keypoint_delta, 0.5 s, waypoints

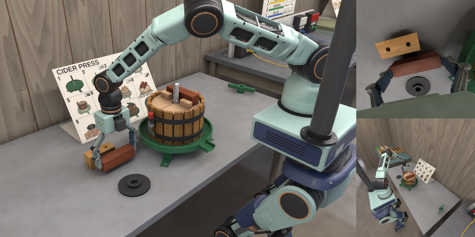R -205 633 853, 0 100 0, 70 0 72, 129. Base. Camera 671, 0 49 87, 100 -1 0

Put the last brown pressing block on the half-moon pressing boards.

R540324526550501478451501521 B500500500
